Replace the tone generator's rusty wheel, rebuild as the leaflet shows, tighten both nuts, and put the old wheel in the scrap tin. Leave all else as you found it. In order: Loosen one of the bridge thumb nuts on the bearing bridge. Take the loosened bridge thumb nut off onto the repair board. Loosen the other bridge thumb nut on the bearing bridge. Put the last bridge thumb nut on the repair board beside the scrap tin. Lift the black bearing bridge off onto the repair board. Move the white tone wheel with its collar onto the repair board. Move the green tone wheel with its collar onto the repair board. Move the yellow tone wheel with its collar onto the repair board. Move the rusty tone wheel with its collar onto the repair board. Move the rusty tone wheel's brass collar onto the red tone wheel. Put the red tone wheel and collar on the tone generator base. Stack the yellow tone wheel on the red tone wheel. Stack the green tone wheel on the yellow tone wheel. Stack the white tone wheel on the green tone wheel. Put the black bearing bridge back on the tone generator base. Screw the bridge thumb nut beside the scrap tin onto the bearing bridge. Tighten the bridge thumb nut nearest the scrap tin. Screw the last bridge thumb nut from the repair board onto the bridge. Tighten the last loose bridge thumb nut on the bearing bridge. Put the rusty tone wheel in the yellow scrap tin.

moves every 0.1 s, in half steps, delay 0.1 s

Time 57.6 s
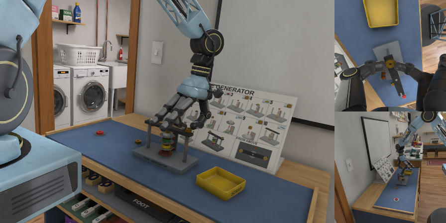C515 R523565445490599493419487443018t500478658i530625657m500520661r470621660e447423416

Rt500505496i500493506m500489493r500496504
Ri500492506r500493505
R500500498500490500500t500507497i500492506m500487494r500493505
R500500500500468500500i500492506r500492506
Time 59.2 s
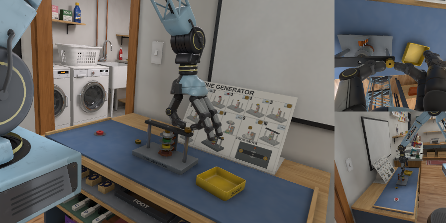C515 R523565444512599494589487456018t500478658i530595676m500519661r470597676e454412396

R504502501500416500500
R503502503500418500500
R503500503500420500500
R503502503500422500500
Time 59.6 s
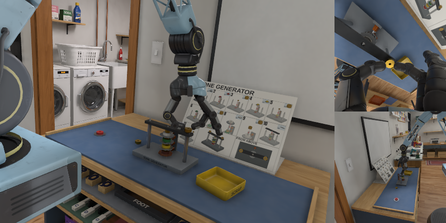C515 R523565445513599503597487519018t500477658i530595677m500519661r470594676e460410387

R501502502500424500500
R501502502500424500500
R501502502500422500500
R501502502500422500500
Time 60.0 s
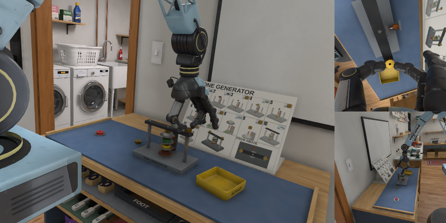C515 R523565445510599509570487570018t500477658i530595677m500519661r470594676e467409380

R501502502500422500500
R501502502500422502500
R501502502500422502500
R502502500500420500500
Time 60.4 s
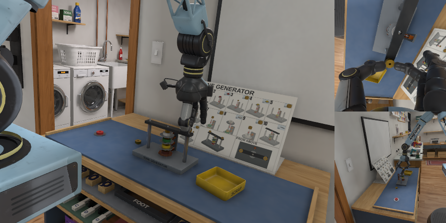C515 R523565445502599512518487598018t500477658i530595677m500519660r470594676e475410374

R500502500502416500500
R500502500500414502500
R500504500500410502500e555522470
R500504500500408500500
